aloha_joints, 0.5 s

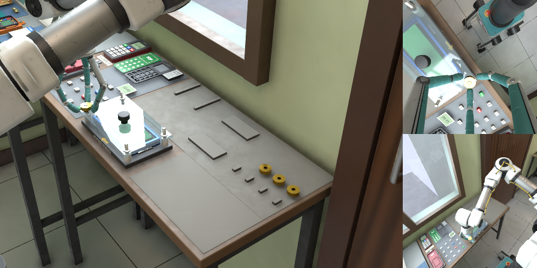R joints 118 1 -105 120 102 -67 -5, 370 165 58, -1 0 -100, -49 87 0, 34, tips 0 -24 199, 20 12 199, -20 12 199. Torso joints 264. Base. Camera 42 -926 782, 42 69 -59, 86 -51 1
[2.053, 0.011, -1.830, 2.101, 1.783, -1.176, -0.088, 0.20, 0.000, -0.024, 0.199, 0.020, 0.012, 0.199, -0.020, 0.012, 0.199, 0.264, 0.000, 0.000, 0.000]

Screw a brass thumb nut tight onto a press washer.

[1.974, 0.035, -1.765, 2.106, 1.732, -1.273, -1.449, 0.20, 0.000, -0.024, 0.199, 0.020, 0.012, 0.199, -0.020, 0.012, 0.199, 0.261, 0.000, 0.000, 0.000]
